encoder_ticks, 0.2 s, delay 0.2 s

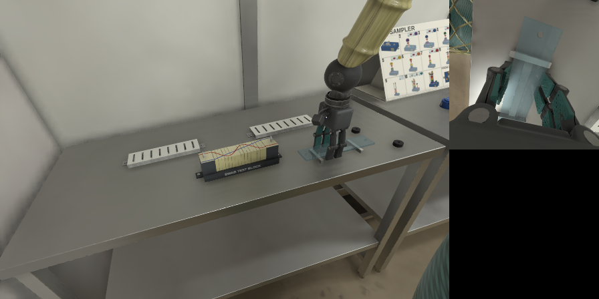R joints 145 -5 16 125 -15 -21 121, 578 -75 25, 0 0 -100, 100 -3 0, 51. Torso joints 604. Base. Camera 95 359 457, 80 -17 -57, -27 -96 -10
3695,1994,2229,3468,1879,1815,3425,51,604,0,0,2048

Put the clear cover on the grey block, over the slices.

3772,2022,2261,3459,1888,1718,3429,41,605,0,0,2048
